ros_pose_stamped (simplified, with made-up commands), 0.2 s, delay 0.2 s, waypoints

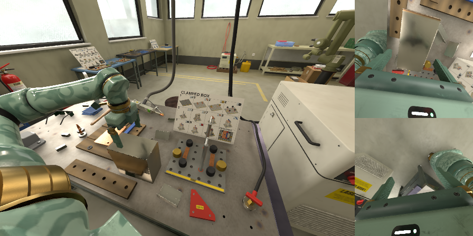R 267 -480 252, -1 0 -100, -91 42 1, 110. L 332 399 268, 0 0 -100, 96 27 0, 110. Base. Head 33 37. Camera 150 48 608, 67 44 -60, 55 -84 0
right_pose: {position: {x: 0.2666, y: -0.4800, z: 0.2518}, orientation: {x: 0.538, y: -0.843, z: -0.004, w: 0.004}}
right_gripper: {position: 0.1100}
left_pose: {position: {x: 0.3320, y: 0.3994, z: 0.2678}, orientation: {x: -0.605, y: -0.796, z: 0.000, w: 0.003}}
left_gripper: {position: 0.1100}
base: {forward: 0.0000, left: 0.0000, turn_left: 0.000}
head: {pan: 0.580, tilt: 0.646}

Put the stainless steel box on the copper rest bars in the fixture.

right_pose: {position: {x: 0.2664, y: -0.4799, z: 0.2519}, orientation: {x: 0.539, y: -0.842, z: -0.004, w: 0.003}}
left_pose: {position: {x: 0.3322, y: 0.3992, z: 0.2204}, orientation: {x: -0.606, y: -0.795, z: 0.000, w: 0.003}}
base: {forward: 0.0001, left: -0.0006, turn_left: 0.000}
